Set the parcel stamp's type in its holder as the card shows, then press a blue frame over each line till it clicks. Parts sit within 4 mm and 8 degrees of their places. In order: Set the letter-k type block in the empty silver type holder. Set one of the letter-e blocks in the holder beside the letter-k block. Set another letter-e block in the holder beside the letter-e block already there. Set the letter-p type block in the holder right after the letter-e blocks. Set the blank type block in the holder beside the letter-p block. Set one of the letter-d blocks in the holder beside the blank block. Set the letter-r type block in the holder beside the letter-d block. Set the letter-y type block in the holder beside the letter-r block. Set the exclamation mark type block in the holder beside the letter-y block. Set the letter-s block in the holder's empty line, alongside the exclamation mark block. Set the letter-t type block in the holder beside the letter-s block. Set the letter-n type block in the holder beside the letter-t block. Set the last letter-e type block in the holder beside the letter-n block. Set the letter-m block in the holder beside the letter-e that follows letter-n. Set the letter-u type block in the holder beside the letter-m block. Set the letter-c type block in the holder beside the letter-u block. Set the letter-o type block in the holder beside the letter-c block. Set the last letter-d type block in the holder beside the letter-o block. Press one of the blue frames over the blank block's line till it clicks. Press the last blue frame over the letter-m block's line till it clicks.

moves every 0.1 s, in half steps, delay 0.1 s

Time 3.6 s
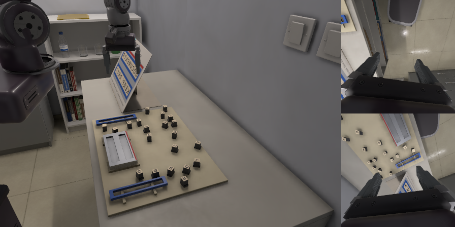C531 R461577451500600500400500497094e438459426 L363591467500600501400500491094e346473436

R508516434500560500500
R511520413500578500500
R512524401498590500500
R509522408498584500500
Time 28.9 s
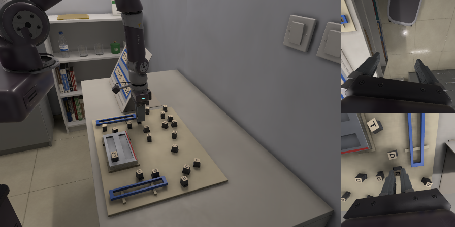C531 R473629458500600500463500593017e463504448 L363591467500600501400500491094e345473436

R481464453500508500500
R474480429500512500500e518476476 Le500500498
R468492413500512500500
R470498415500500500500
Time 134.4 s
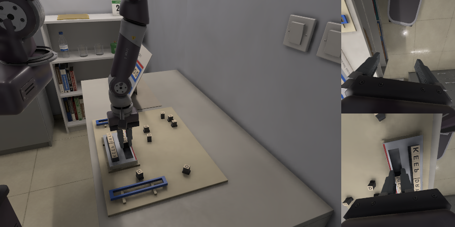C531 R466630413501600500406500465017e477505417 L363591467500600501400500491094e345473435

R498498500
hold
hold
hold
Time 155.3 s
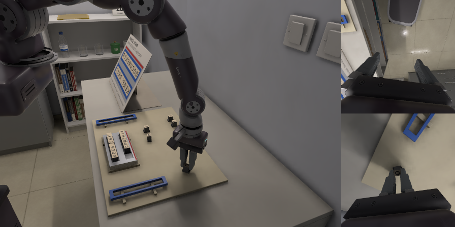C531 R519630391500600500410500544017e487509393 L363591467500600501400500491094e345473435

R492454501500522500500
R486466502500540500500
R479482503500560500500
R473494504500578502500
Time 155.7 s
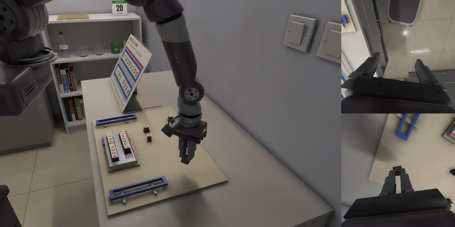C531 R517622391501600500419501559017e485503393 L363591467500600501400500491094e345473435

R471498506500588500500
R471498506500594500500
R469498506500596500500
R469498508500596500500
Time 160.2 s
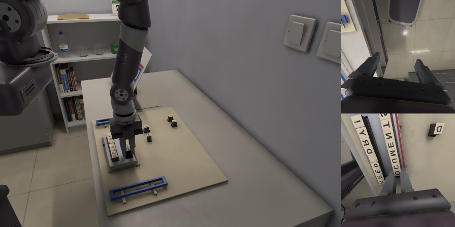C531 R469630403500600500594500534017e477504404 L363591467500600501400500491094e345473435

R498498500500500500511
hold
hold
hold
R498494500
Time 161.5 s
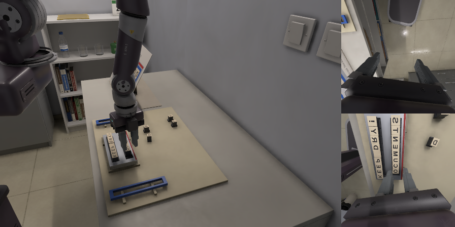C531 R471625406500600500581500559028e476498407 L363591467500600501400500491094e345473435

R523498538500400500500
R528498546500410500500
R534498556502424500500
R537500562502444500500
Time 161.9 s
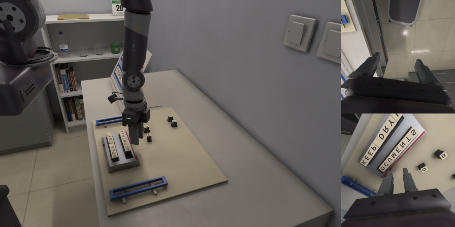C531 R477625415500600499522500598028e475498415 L363591467500600501400500491094e345473435

R541500565500464500500
R534504556500478500500
R523510538500488500500e495520521 Le500500502
R511512520
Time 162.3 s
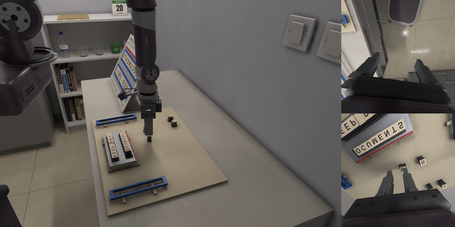C531 R486626430500600499489501599028e474501425 L363591467500600501400500491094e345473436

R503510507
R500504500502500498500
hold
R498498498
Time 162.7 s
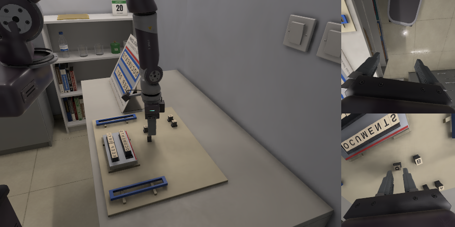C531 R487628432500600500488500599028e474503426 L363591467500600501400500491094e345473436

hold
hold
R496504497
R494510497
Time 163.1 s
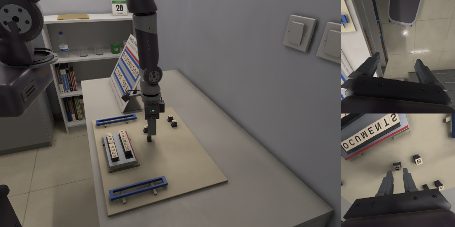C531 R487628432500600500488500599028e474503426 L363591467500600501400500491094e345473436

R496518497
R496524499
R496520499
R498512498500500500484
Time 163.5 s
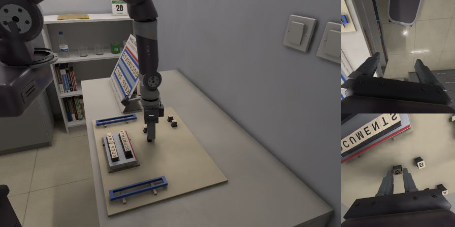C531 R487633432500600500488500599028e475508426 L363591467500600501400500491094e345473435

hold
hold
hold
hold
R498488500
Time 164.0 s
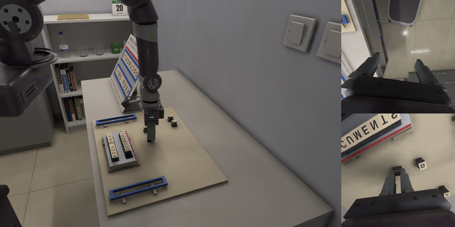C531 R487634432500600500488500599017e475508426 L363591467500600501400500491094e345473436

R498476500
R497460495
R494448489500502500500
R486452474500506500500
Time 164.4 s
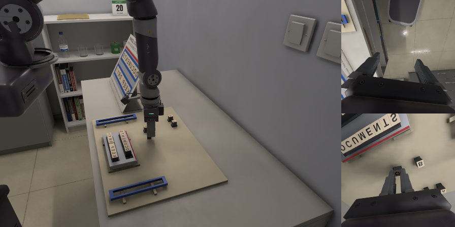C531 R486629432500600500488500599017e474504426 L363591467500600501400500491094e345473436

R478466454500512500500
R468480429500522500500e493480449 Le500500502
R460492411500530502500e503490438
R460498413500544500500
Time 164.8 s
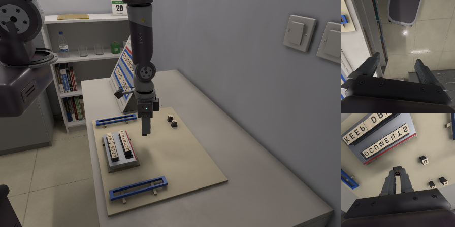C531 R481622419501600500501500600017e472495414 L363591467500600500400500491094e345473436

R463500424500556500500
R470500439498572500500
R476498456498586500500
R483498467500594500500
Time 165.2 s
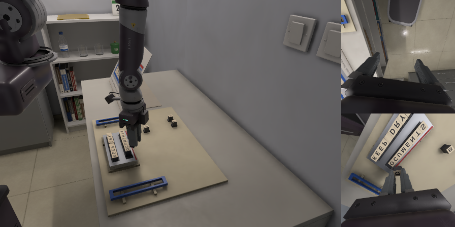C531 R475622405501600500539500592017e473495405 L363591467500600501400500491094e345473436

R486500474500594500500
R489502480500574502500
R492506485500554500500
R495514491498532500500
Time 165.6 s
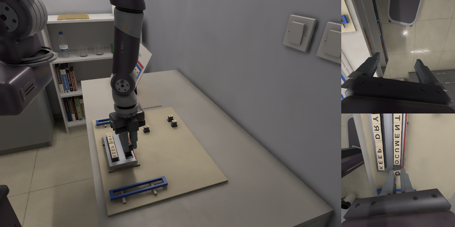C531 R472622399500600500587500549017e472495399 L363591467500600501400500491094e345473436

R497522495498514500500
R496518499
R498512500
hold
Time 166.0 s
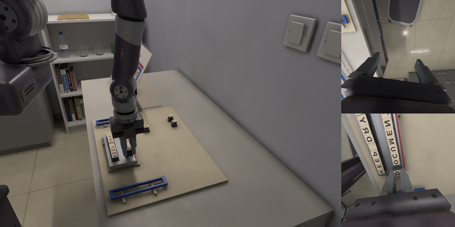C531 R471626398500600499594500534017e474500398 L363591467500600501400500491094e345473436

hold
hold
hold
R500498500
R500500502
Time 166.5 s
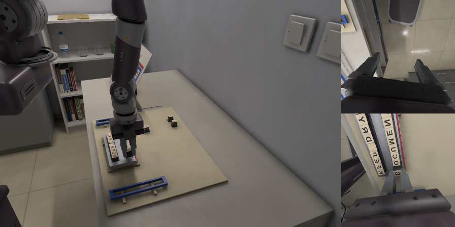C531 R471627398500600500594500535017e474500398 L363591467500600501400500491094e345473436

R499500504
R497500504
R497500504
R497500506
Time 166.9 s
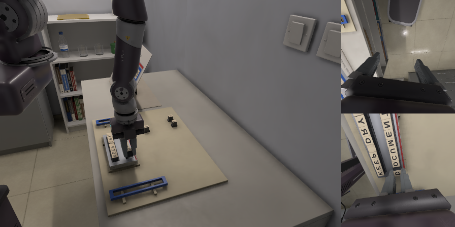C531 R471627399500600499594500535017e474501400 L363591467500600501400500491094e345473436

R495498505
R495498505
R495498505
R498498498
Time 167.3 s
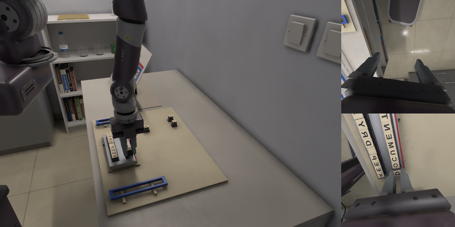C531 R471627400500600499594500535017e474500401 L363590467500600501400500491094e345473436

hold
hold
hold
hold
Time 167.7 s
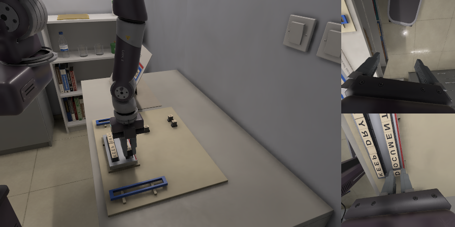C531 R471627400500600499594500535017e474500400 L363591467500600501400500491094e345473436

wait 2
R496500499
R496502497
R496504497
R498508500
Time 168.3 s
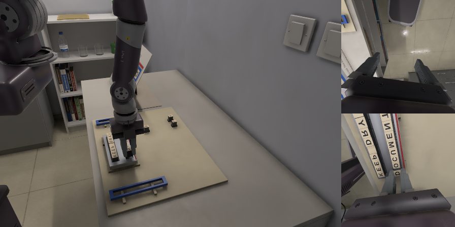C531 R471628400500600500594500535017e474501400 L363591467500600501400500491094e345473436

R498508500
R498508500
R498508500
R498508500
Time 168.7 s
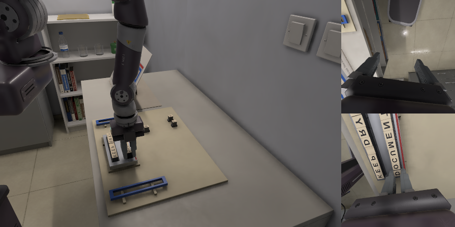C531 R471630400500600499594500535017e475504400 L363591467500600501400500491094e345473436

R498508500
R498498500
hold
hold
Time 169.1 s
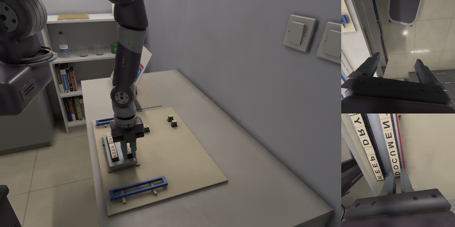C531 R471631400500600500594500535017e475504400 L363591467500600501400500491094e345473436

hold
hold
hold
R498498500500500500511
hold
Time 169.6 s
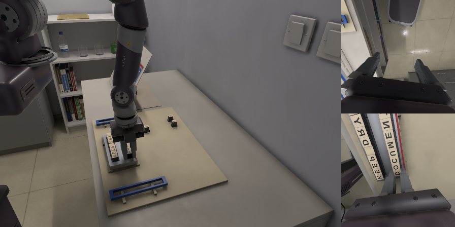C531 R471631400500600500594500535017e475504400 L363591467500600501400500491094e345473436

hold
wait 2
R498494498
R498488498
R498478500500498500500
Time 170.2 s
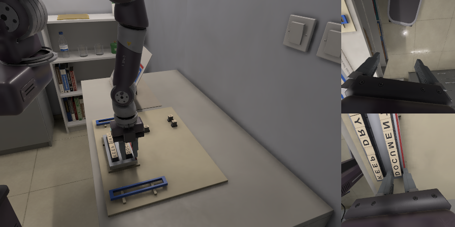C531 R471630400500600499594500535028e474503400 L363591467500600501400500491094e345473436

R498472500500496500518
R501476496500486500500
R503486492500470500500
R504494488500450500500
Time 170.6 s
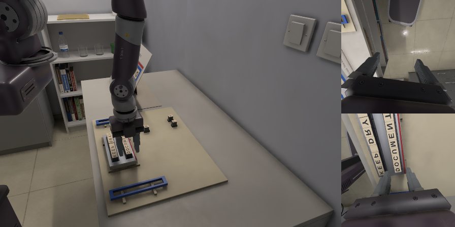C531 R471625399500600499592500540046e473499400 L363591467500600501400500491094e345473436

R504498484500434500500
R503498482500422500500
R503498482500414500500
R505498480500412500500
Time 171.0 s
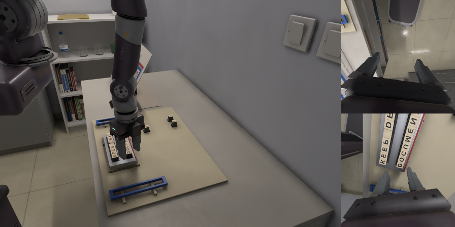C531 R472625396500600499556500583046e474498395 L363591467500600501400500491094e345473436

R507498481500412500500
R505498480500412500500
R505498480500414500500
R505500477500424502500
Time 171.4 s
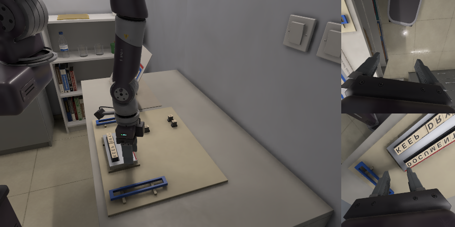C531 R474625391501600500492500600046e475498391 L363591467500600501400500491094e345473436

R508500471500438500500
R515498456500462500500
R521498438498490500500
R522500432498508500500
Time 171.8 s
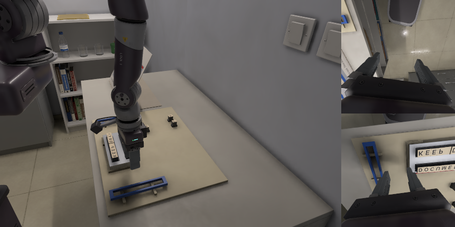C531 R477625383500600500455500589046e474498382 L363591467500600501400500491094e345473436

R522502434500518500500
R515508452500518500500
R508516473
R501518490498504498500
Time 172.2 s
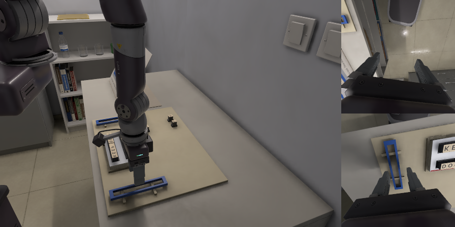C531 R481626370500600500464500593046e474501373 L363590467500600501400500491094e345473436

R498512498
R498506502
R498500502500502500500
hold
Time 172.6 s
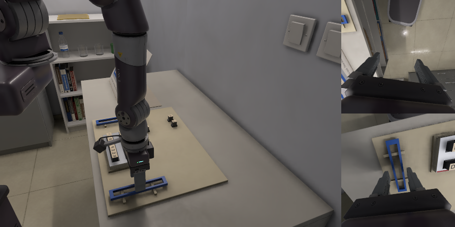C531 R481629370500600499465501594046e475502373 L363591467500600501400500491094e345473436

hold
R498504500
R500512500
R500520500
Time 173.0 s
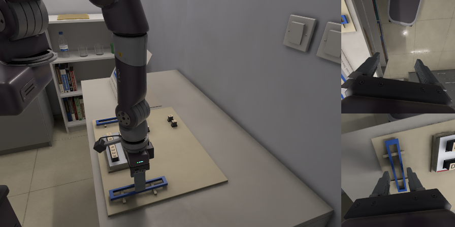C531 R481629370500600499466501594046e475503373 L363590467500600501400500491094e345473436

R500524500
R498520500
R498514502500498500473
hold
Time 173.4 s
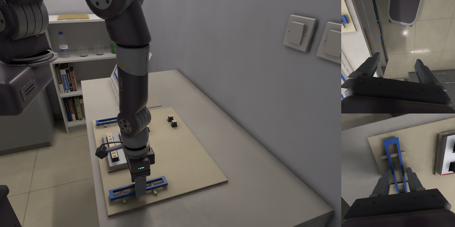C531 R482635370500600500465500594046e476508372 L363590467500600501400500491094e345473436

R498500500
hold
hold
R498494500
R498486500
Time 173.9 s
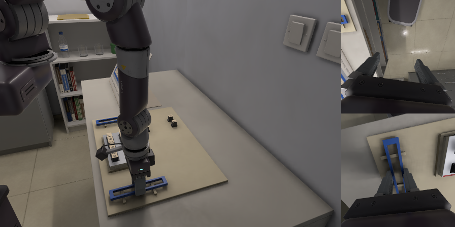C531 R482635370500600500465500594031e476509372 L363591467500600501400500491094e345473436

R498472500
R498462500
R495460503
R493464509500498500500
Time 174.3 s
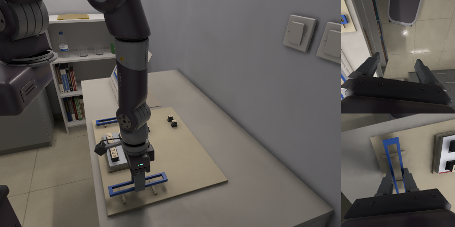C531 R482630370500600499465501594031e475503372 L363590467500600501400500491094e345473436

R485474520500494500500
R477486533500490500500
R467494548500478500500e491494537
R459496561502462500500
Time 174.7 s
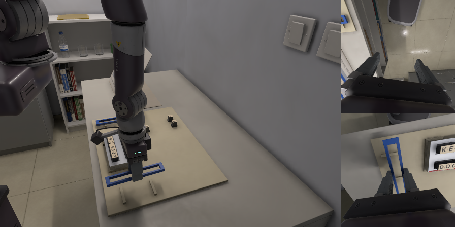C531 R479624374500600499461501592031e474498376 L363590467500600501400500491094e345473436

R449498571502444502500
R446498579502428500500
R446498581502410500500
R444500581502394500500
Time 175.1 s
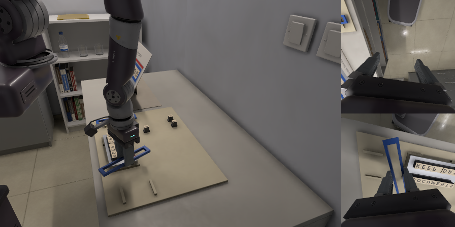C531 R469624389500600499428501569031e473498389 L363590467500600501400500491094e345473436

R447502573502392500500
R452502564502400500500
R463506549504418503500
R474508537504438503500
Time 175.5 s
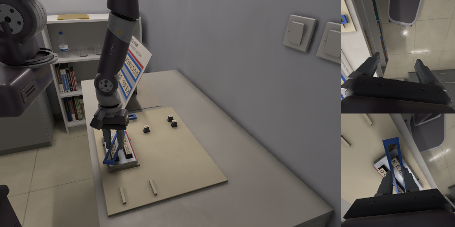C531 R458625406501600498400500497031e471499410 L363591467500600501400500491094e345473436

R485506522502462500500
R490502511502482498500
R495500503502492500500
R498498500500498500500
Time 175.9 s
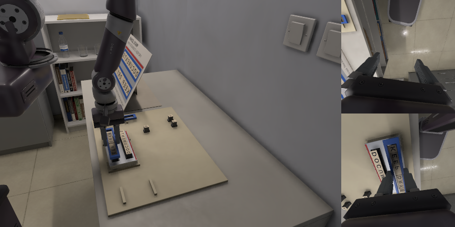C531 R454626412500600500406500465031e469502417 L363591467500600501400500491094e345473436

R498498498
hold
hold
R498500498
R500502498
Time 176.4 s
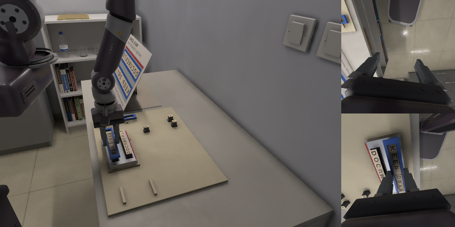C531 R454626412500600500406500465031e469502417 L363591467500600501400500491094e345473436

R500504498
R498508498
R498510500
R498508500
